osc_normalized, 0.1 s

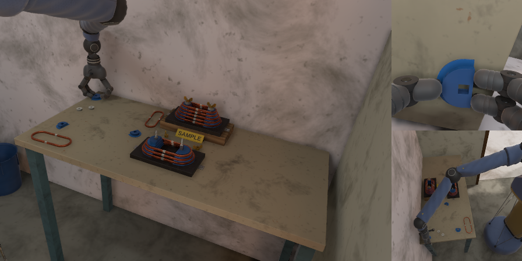R 973 -181 5, 4 -1 -100, 14 99 0, 33, tips 0 -28 158, 15 28 160, -15 27 160. Base. Camera -435 -689 702, 86 0 -51, 5 -99 9

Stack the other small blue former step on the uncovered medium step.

[0.000, 0.000, 0.000, 0.000, 0.000, 0.000, 0.59, 0.000, 0.011, -0.004, 0.000, 0.000, 0.000, 0.000, 0.000, 0.000, 0.000, 0.000, 0.000]
